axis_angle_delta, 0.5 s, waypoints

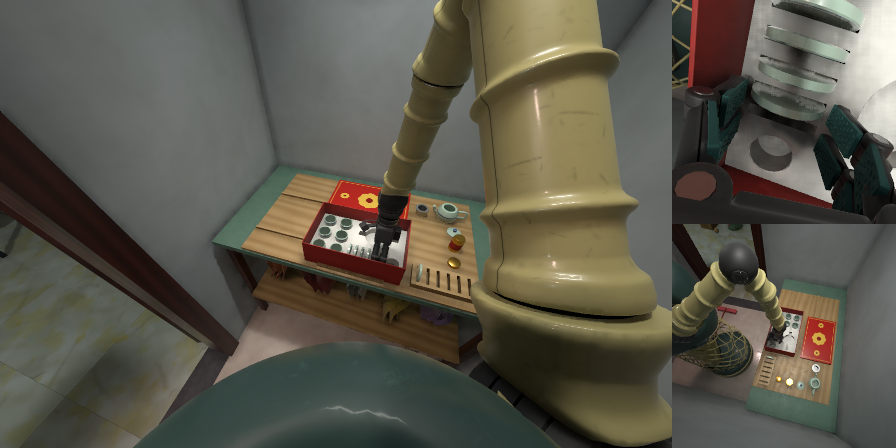R 539 -282 82, -15 9 -98, 83 -52 -18, 73. Base. Head -14 47. Camera 128 -20 732, 67 -17 -73, -25 -97 0

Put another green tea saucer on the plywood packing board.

position: 0.0 0.0 0.0; gripper: 5.4
base: 0.0 0.0 0.0
head: 0.2 0.0
